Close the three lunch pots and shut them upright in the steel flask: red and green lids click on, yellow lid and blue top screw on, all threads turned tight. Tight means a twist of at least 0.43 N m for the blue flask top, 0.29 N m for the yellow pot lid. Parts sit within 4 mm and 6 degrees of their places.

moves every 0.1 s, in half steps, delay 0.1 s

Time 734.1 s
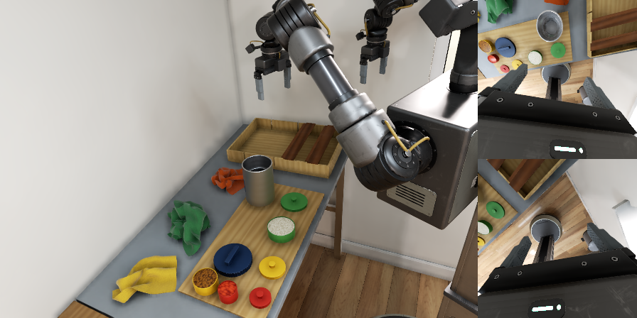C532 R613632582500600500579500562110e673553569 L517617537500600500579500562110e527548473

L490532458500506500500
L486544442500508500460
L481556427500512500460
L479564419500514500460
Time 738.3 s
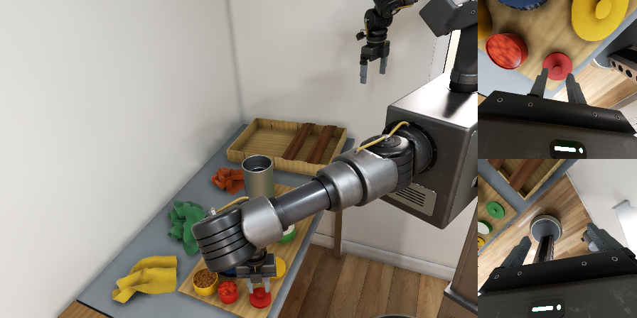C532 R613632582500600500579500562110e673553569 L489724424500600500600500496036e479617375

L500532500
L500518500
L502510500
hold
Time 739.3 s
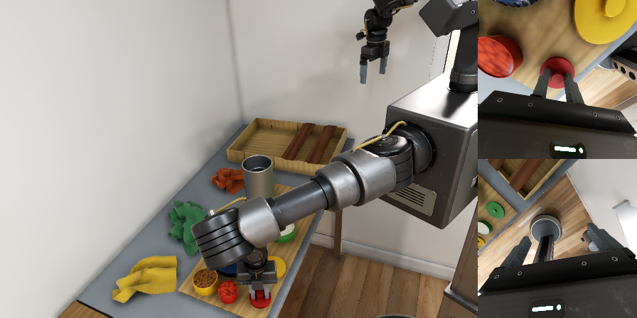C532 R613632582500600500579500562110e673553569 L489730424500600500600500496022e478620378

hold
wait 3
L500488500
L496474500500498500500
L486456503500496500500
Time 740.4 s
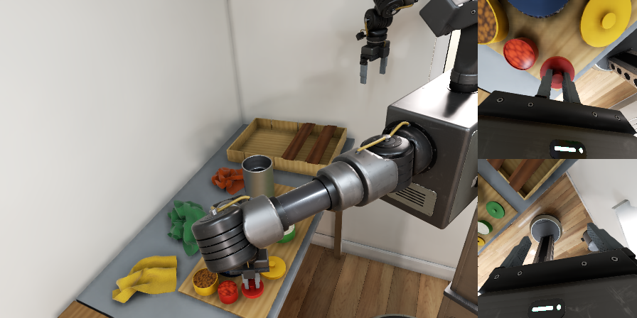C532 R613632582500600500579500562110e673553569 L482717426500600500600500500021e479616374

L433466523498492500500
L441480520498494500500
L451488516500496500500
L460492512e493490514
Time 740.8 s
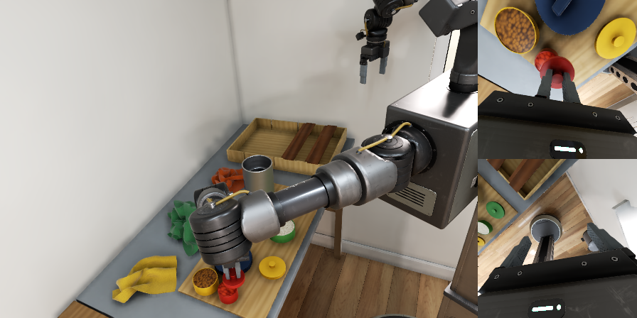C532 R613632582500600500579500562110e673553569 L470711430500600500600500505021e478613377

L470494509500498500500
L482496505
L492498502
hold
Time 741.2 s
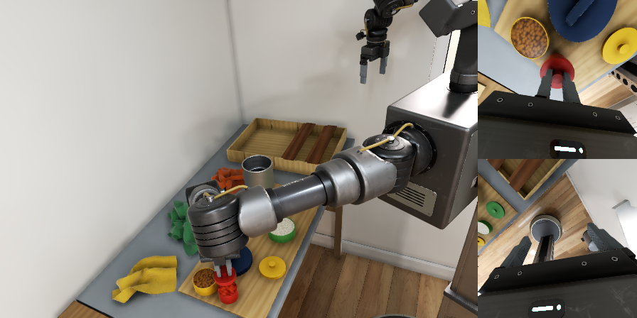C532 R613632582500600500579500562110e673553569 L464710431501600500600499506021e477612380

hold
L500500500
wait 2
L502508494
L502518488
L501530484500498502500
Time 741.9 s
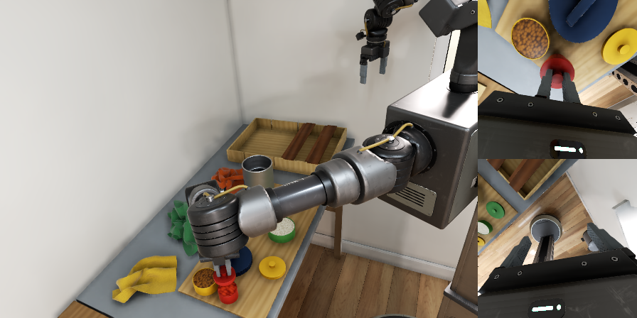C532 R613632582500600500579500562110e673553569 L464711431500600500600500506021e477612380

L503538486
L502536492
L502530498
L500522500
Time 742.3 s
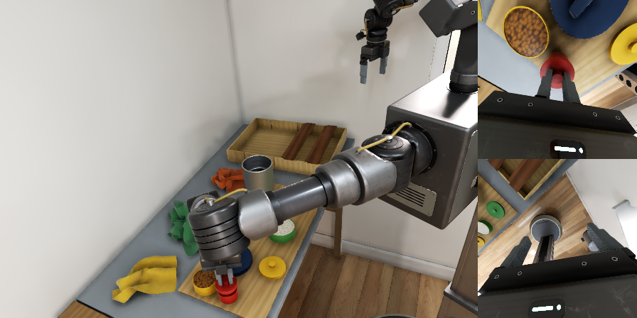C532 R613632582500600500579500562110e673553569 L464718428500600500600500507021e477614379

L500518500
L500512500
L502508500
hold
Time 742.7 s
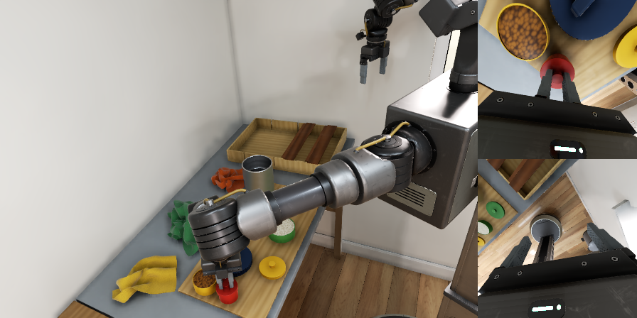C532 R613632582500600500579500562110e673553569 L464721429500600500600500507021e476616381

hold
hold
hold
L500498500
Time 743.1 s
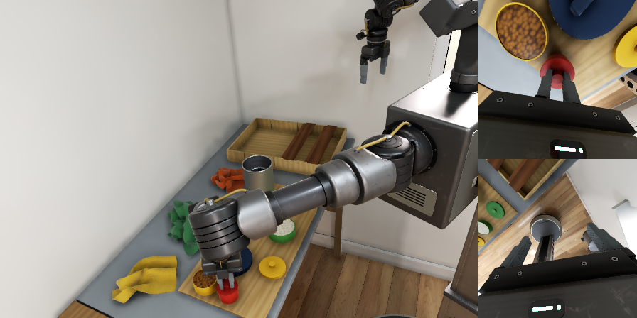C532 R613632582500600500579500562110e673553569 L465722428500600500600500507021e476616381

L500492500
L502492500
L504498498
L502508498
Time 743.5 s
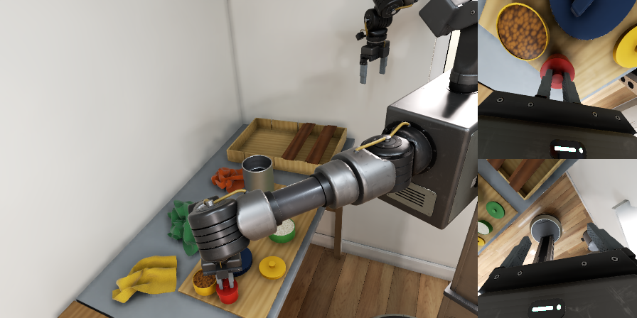C532 R613632582500600500579500562110e673553569 L465721428500600500600500507021e477616380

L500516500
L500514500
hold
hold
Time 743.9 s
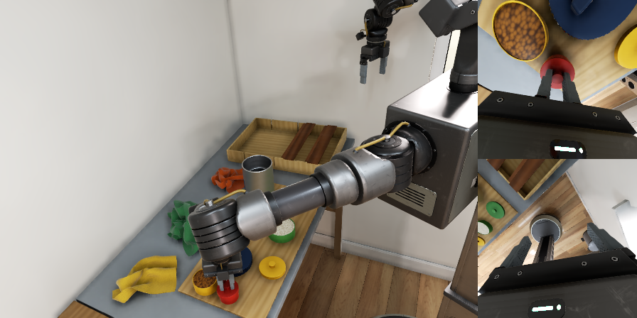C532 R613632582500600500579500562110e673553569 L465723428499600500600501507021e476616381

hold
hold
L500512500
L500522500
L500528500
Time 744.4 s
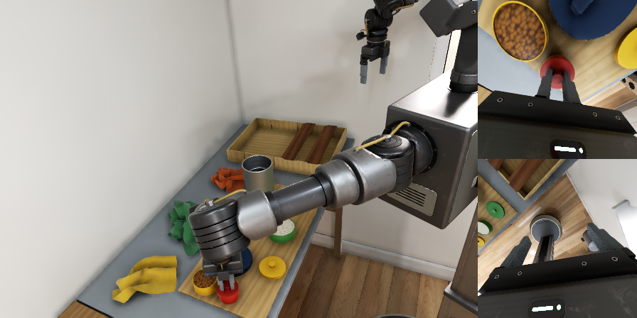C532 R614632582500600500579500562110e673553569 L465723428499600500600501507021e476617381

L500534500
L500536498
hold
hold
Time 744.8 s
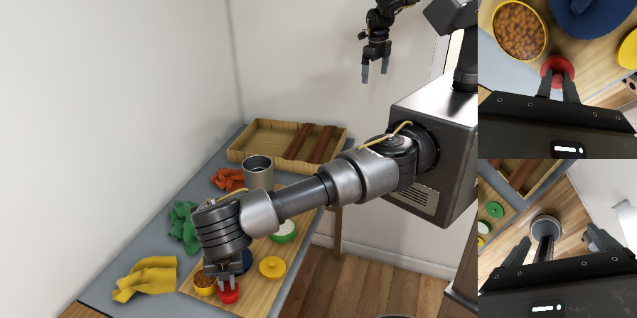C532 R615632582500600500579500562110e673553569 L465723428499600500600501507021e476617382

hold
hold
L500520498500500498510
L500508500500502498508
L500502500
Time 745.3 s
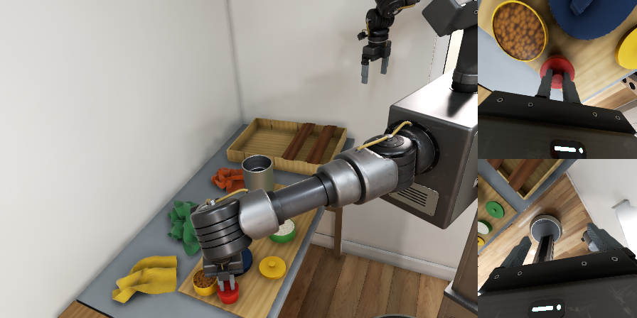C532 R614632582500600500579500562110e673553569 L465723428499600500600501507021e476617381

L500498500500500498500
L502492498
L502488500
L500488500
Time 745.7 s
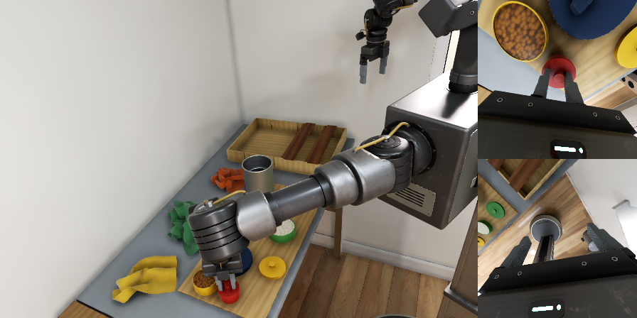C532 R613632582500600500579500562110e673553569 L465722428500600500600500507029e476617381

L500494500
hold
hold
L500500500500500500472
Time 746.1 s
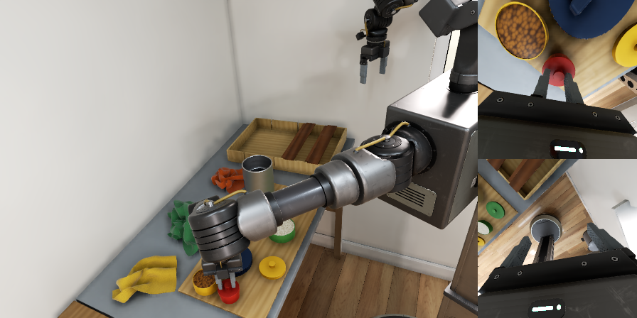C532 R613632582500600500579500562110e673553569 L465721428500600500600500507029e477616380

hold
hold
hold
hold
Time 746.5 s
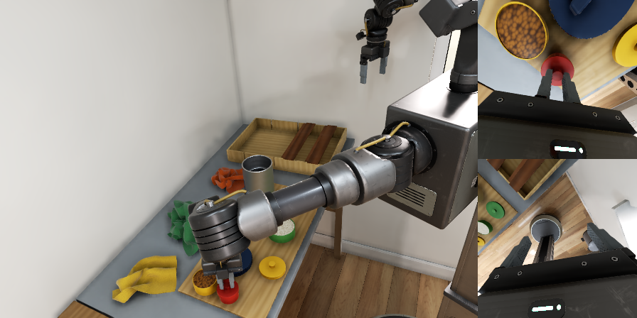C532 R613632582500600500579500562110e673553569 L465721428500600500600500507021e477616380

hold
L500486502
L502470504
L511448514500496500500
L521434527500494500500e498476500
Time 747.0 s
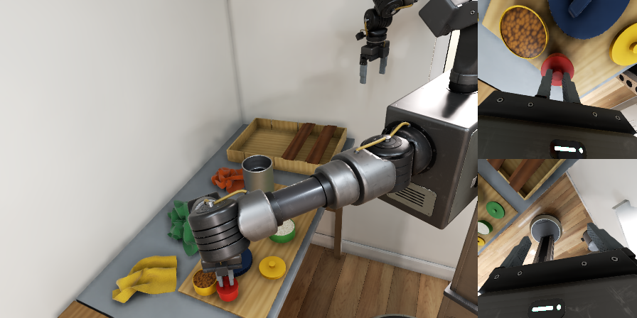C532 R613632582500600500579500562110e673553569 L465717429500600500600500507021e477615379

L532424549500492500500e493474518
L537422567500490500500e486472541
L535426581500490500500e482468559
L531430591500490500500e479462575
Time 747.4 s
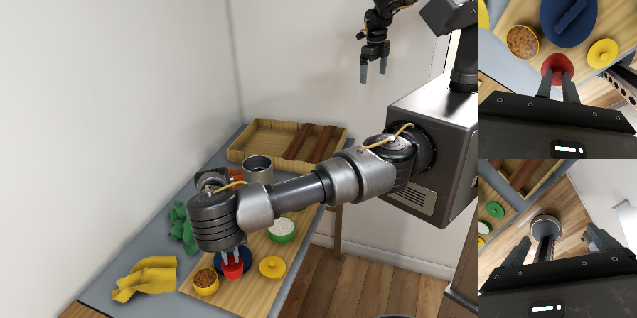C532 R613632582500600500579500562110e673553569 L471702439500600500599500513021e476611382

L526438593500490498500e483456591
L522440599500490498500e488442601
L520444601500490500500e494442602
L518446603500490500500e500450604
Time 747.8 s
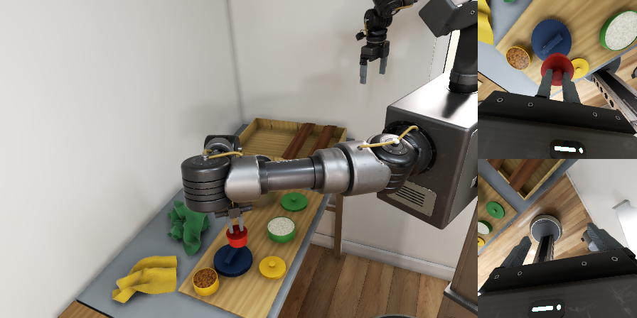C532 R613632582500600500579500562110e673553569 L476690459500600500598500520021e472601399

L518454605500490500500e506454604
L518458607500490500500e514452608
L520464609500492500500e520460607
L520466609502492500500e524472601
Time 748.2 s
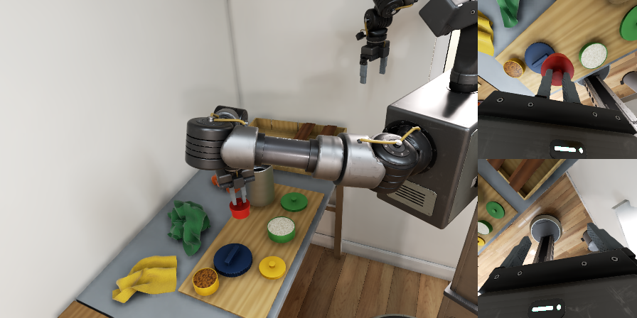C532 R613632582500600500579500562110e673553569 L479680480500600500596500527021e473591421

L520470611502490500500e530480605
L522472611502490500500
L524476613500490500500
L526480611500490500500e552484608
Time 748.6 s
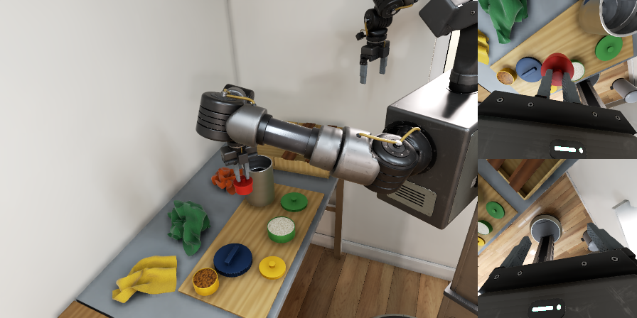C532 R613632582500600500579500562110e673553569 L483675503500600500594500533021e478586442

L528484613500490502500e562480606
L528486609502490502500e566486602
L528490601502492502500e564502592
L525494591502492500500
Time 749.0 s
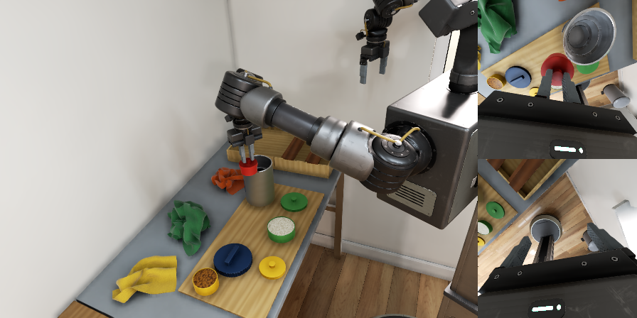C532 R613632582500600500579500562110e673553569 L489672525500600500592500540021e490583464

L521498575500494500500
L518500561500494500500
L514502548
L511502536502496502500
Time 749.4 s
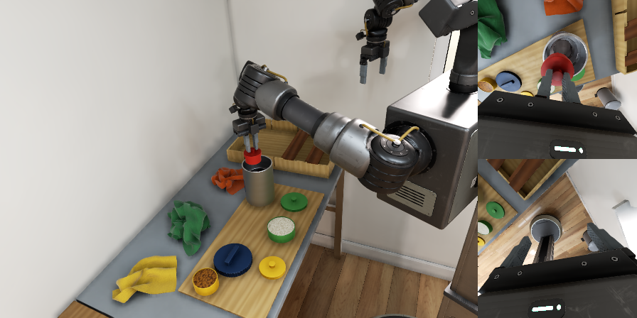C532 R613632582500600500579500562110e673553569 L493671540500600500590500544021e502586479

L507502520
L504500510
hold
hold
